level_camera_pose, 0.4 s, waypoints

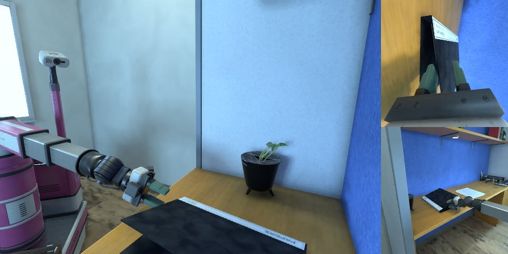R -88 315 517, 90 35 -27, 39 -92 11, 33. Camera 1128, 0 20 98, 100 1 0
R478579379590535473539408511033

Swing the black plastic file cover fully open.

R480570384589539477545427552033
